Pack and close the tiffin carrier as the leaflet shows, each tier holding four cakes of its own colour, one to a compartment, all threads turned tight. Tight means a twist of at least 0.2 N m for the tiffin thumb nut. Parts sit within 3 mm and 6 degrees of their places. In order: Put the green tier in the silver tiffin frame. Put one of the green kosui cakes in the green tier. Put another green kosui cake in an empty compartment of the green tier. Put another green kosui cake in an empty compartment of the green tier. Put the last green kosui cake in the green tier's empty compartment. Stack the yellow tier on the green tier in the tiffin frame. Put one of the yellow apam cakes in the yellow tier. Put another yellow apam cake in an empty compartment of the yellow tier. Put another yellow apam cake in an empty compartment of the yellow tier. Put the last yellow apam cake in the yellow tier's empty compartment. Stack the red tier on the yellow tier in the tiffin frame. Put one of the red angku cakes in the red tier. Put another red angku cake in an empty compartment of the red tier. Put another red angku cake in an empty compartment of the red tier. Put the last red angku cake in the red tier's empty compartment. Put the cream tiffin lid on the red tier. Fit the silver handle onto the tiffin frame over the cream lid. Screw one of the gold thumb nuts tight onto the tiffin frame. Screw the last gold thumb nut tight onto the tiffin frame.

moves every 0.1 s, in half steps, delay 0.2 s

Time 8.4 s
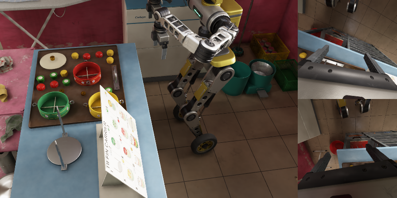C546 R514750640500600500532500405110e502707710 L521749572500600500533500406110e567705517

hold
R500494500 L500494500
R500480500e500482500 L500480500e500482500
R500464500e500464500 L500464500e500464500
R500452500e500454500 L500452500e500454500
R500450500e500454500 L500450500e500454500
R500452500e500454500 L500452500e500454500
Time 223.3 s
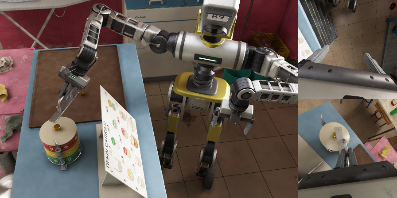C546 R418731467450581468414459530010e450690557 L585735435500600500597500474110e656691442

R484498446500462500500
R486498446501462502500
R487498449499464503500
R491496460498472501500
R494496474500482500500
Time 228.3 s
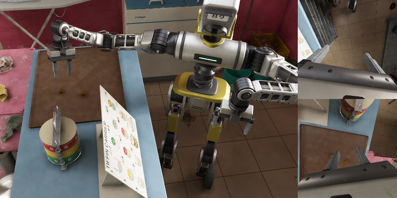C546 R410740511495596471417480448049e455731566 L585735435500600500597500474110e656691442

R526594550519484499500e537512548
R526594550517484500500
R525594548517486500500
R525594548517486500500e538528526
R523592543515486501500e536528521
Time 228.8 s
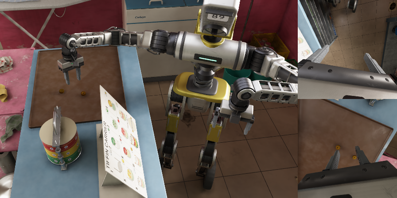C546 R416764527499599487426491433049e465735581 L585735435500600500597500474110e656691442

R517590532511488500500
R512574521507494502500
R506554511504498500500
R501530504
hold
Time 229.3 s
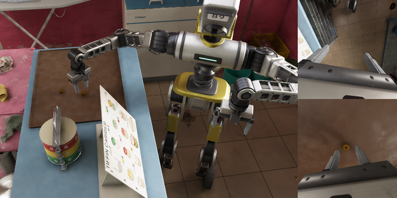C546 R421788537500600499433499425049e474740586 L585735435500600500597500474110e656691442

hold
hold
hold
R502508499
R502516499
R500518500
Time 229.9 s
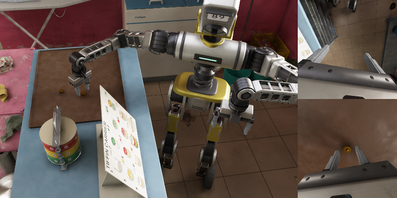C546 R421792537500600500434500425049e474741586 L585735435500600500597500474110e656691442

R499516498
R499510498
R500504500
hold
R500500500500500500460
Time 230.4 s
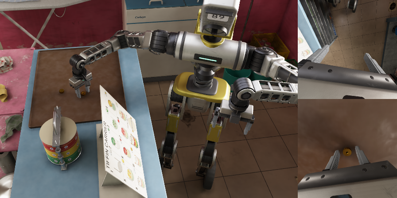C546 R422795537500600500434500425049e474742586 L585735435500600500597500474110e656691442

R500500500500500500460
R500500500500500500468
hold
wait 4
R500484500
R500466500
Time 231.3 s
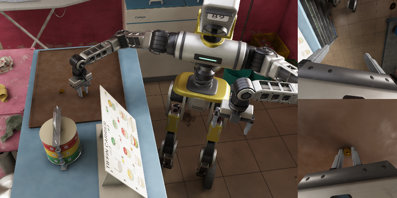C546 R422796537500600500434500425025e474742586 L585735435500600500597500474110e656691442

R499440496
R493420492
R479412474
R466418455500496500500
R455430438500486500500
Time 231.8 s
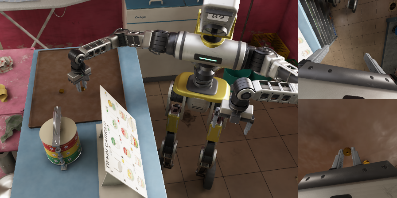C546 R421784536500600500434500425025e472739586 L585735435500600500597500474110e656691442

R450438429500476500500
R453442422500470500500
R458444418500468500500
R467446414498470501500
R475448411498470501500
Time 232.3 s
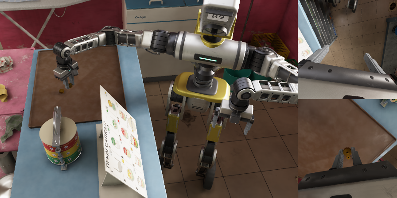C546 R410765520500600500446500416025e457727572 L585735435500600500597500474110e656691442

R481452406499470503500
R489454404501470502500
R497456403500470500500
R503458402500470500500
R506460408498472501500
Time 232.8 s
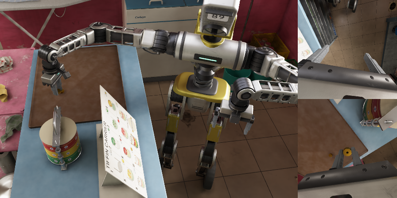C546 R404752496500600500471500404025e447708553 L585735435500600500597500474110e656691442

R504464415498476501500
R504472437498482501500e509454434
R503482456500488500500
R501490480498494501500
R500498494
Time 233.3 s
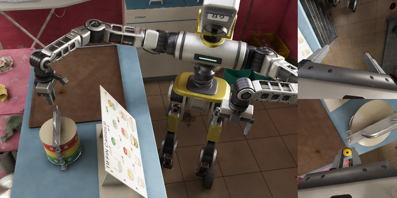C546 R405742473500600500494500400025e447692531 L585735434500600500597500474110e656691442

hold
hold
R511502500502500499500
R522506500
R524508502
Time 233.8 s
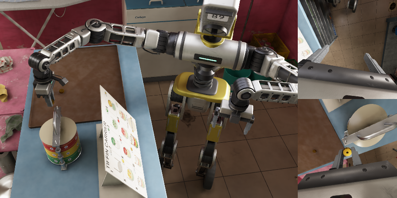C546 R405741470500600499497499400025e448690529 L585735435500600500597500474110e656691442

R518510502
R511514500
R504516500
R500516500
R500514500
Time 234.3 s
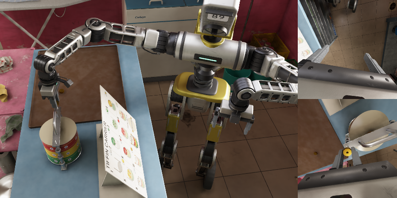C546 R409743470500600500497500400025e447691532 L585735435500600500597500474110e656691442

hold
R500502500
hold
hold
R500504500
R500508500
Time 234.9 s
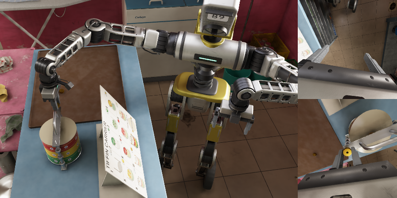C546 R409746470500600500497500400025e447692532 L585735435500600500597500474110e656691442

R500512500
R500512500500508500500
R500508500500546500500
R500506500500586500500
R500506500502608499500e500504500
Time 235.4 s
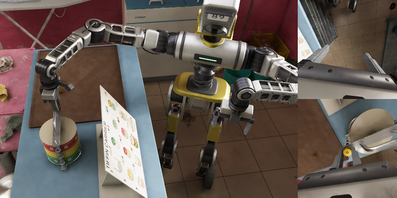C546 R409748470500600500495500400025e447692532 L585735435500600500597500474110e656691442

R500506500502612499500
R500506500500614500500
R500506500500614500500
R500506500500614500500
R500504500502614499500
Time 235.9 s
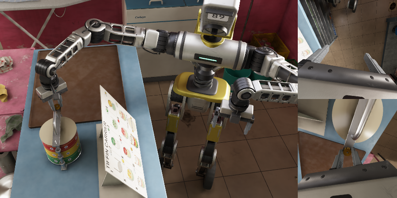C546 R409748470500600500418500442025e447692532 L585735435500600500597500474110e656691442

R500504500502614499500e501500497
R501504502500614500500
R501504502500614500500
R501504502502612499500
R501504502502612499500
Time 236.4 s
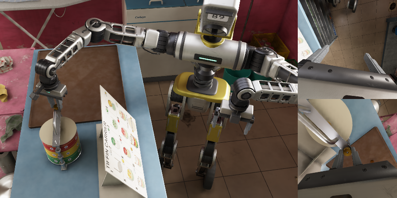C546 R409748470500600500409500541025e447691532 L585735435500600500597500474110e656691442

R503504501502614499500e499500498
R503504501502614499500
R502504499502614499500
R502504499502614499500
R502504499502614499500
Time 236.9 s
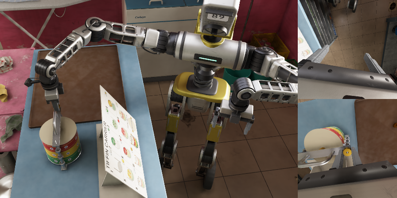C546 R409748470500600500487500599025e447690531 L585734435500600500597500474110e656690442

R502504499502614499500e502500499
R502504499500614500500
R502504499500614500500
R502504499502612499500
R502504499502612499500
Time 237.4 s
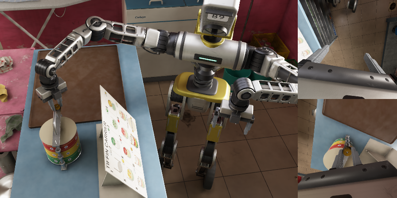C546 R409748471500600500579500562025e448688531 L585735435500600500597500474110e656691442

R502504499500606500500e500498500
R502504499500568500500
R502504499500528500500
hold
hold
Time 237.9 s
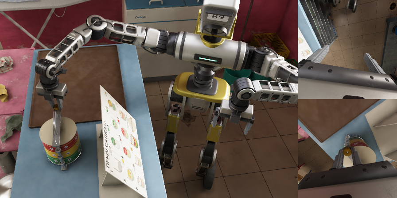C546 R409748471500600501598500478025e448687530 L585735435500600500597500474110e656691442

R499504498499500498511
hold
R502504499500500500500
hold
hold
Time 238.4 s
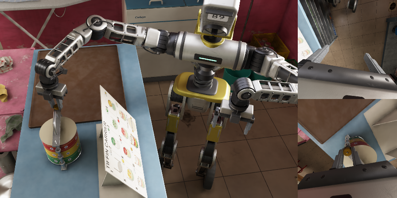C546 R409748471501600500597499475025e448687530 L585735435500600500597500474110e656691442

hold
hold
R497498499
R497496499500492500500
R498496501500456500500
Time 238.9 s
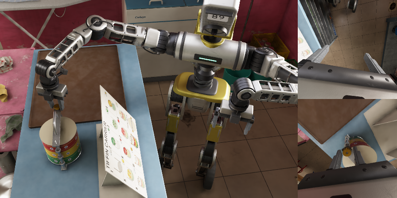C546 R410749470501600500597500475036e448687531 L585735435500600500597500474110e656691442

R500498500500418500500
R500500500500400500500
R500500500500394500500
R500500500499394498500e497510503
R500500500499394498500
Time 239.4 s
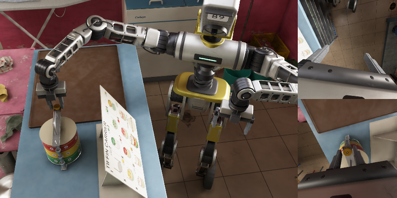C546 R409748470500600501597499524036e448687530 L585735435500600500597500474110e656691442

R498500501500394500500
R500500500500394500500
R500500500500394500500
R500500500500394500500e497512503
R500500500498394501500
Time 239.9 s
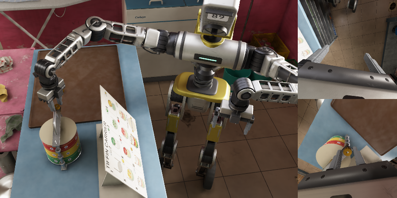C546 R409748470501600501535499594036e448688530 L585735435500600500597500474110e656691442

R500502500499396498500
R500500500499396498500
R500500500500394500500
R500500500498394501500
R500500500498394501500
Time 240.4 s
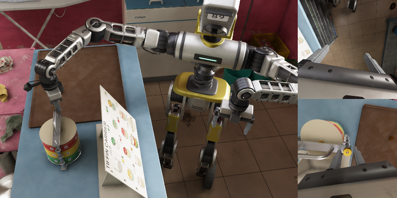C546 R409748470501600501443499582036e447690531 L585735435500600500597500474110e656691442

R500500500500394500500e499506503
R500500500500394500500
R500500500499394498500
R500500500499394498500
R500500500500394500500e497508499
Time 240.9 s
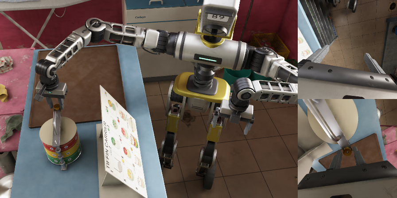C546 R409748470500600501400500499036e447691532 L585735435500600500597500474110e656691442

R500500500500394500500
R500500500500394500500
R500500500500394500500
R500500500500394500500
R500500500500394500500
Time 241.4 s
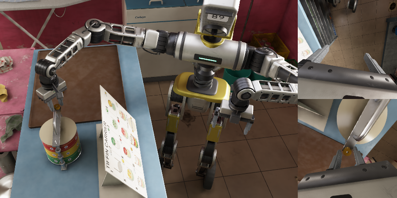C546 R409748470500600500444500417036e447692532 L585735435500600500597500474110e656691442

R500500500500394500500e499506503
R500500500498402501500
R500500500498438501500
R500500500500476500500
hold
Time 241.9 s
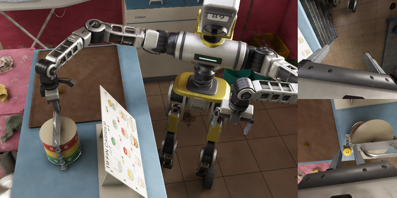C546 R409748470500600500535500406036e447693532 L585735435500600500597500474110e656691442

R500500500500500500465
R500500500500502500500
hold
hold
hold
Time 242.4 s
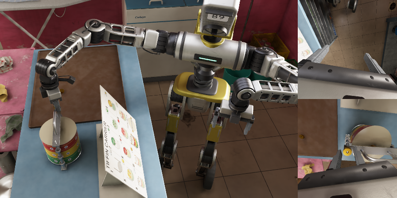C546 R409748470500600500545500411036e447693532 L585735435500600500597500474110e656691442

hold
hold
hold
R500500500500506500500
R500500500500542500500
R500500500500584500500
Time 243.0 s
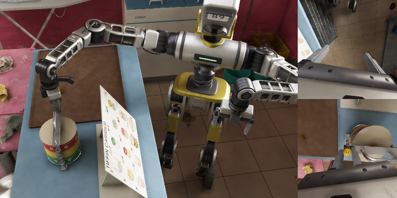C546 R409748470500600500545500410025e447693532 L585735435500600500597500474110e656691442

R500500500500604500500e501500502
R500500500500606500500
R500500500499606498500
R500500500500606500500
R500500500500606500500e500500500
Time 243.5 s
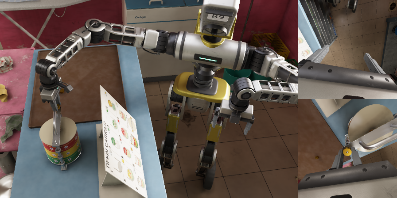C546 R409748470500600500477500403025e447692532 L585735435500600500597500474110e656691442

R499500498500606500500
R499500498500606500500
R499500498500606500500
R499500498500608500500e500500500
R499500498500608500500
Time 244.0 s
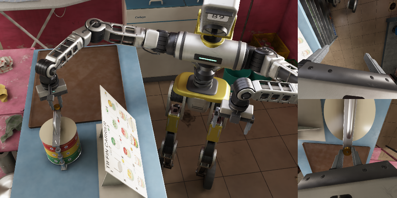C546 R409748470500600500407500464025e447691532 L585735435500600500597500474110e656691442

R499500498500606500500
R499500498500606500500
R499500498500606500500
R499500498500606500500e501502502
R499500498500606500500
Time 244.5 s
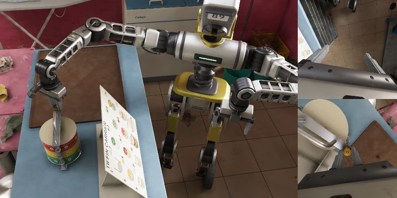C546 R409748470500600501418500557025e447690531 L585735435500600500597500474110e656690442

R499500498500608500500
R499500498500608500500
R498500501500606500500
R498500501500606500500
R500500500500606500500e500500500
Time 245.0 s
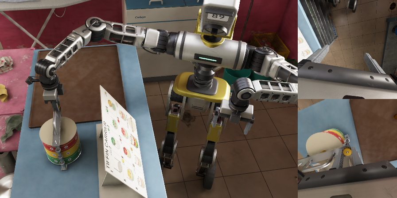C546 R409748470501600500502500600025e447690531 L585735435500600500597500474110e656690442

R499500498500606500500
R500500500500606500500
R500500500500608500500
R500500500502608499500e501496497
R500500500502606499500
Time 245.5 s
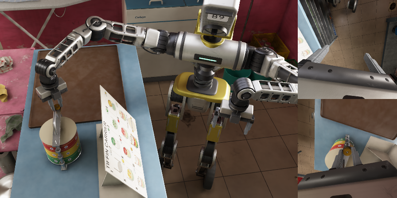C546 R409748470500600500583500555025e448688531 L585735435500600500597500474110e656691442

R500500500500598500500
R500500500500564500500
hold
hold
hold
